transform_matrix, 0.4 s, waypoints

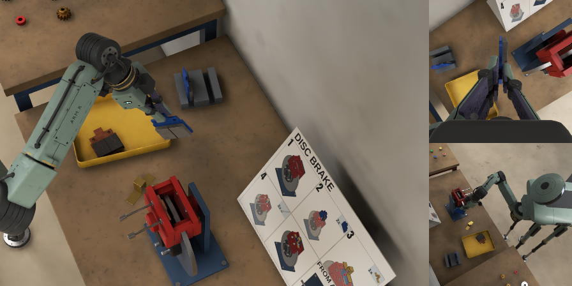R 702 21 362, 45 2 -89, -5 -100 -4, 5. Base. Camera 857 -844 1722, -2 51 -86, 100 6 2
matrix: 0.893 -0.051 0.447 0.702 -0.065 -0.998 0.017 0.021 0.446 -0.044 -0.894 0.362; gripper: 0.005
base: 0.000 0.000 0.000

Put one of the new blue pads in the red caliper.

matrix: 0.808 -0.474 0.350 0.714 -0.489 -0.871 -0.051 -0.055 0.328 -0.130 -0.936 0.382; gripper: 0.000
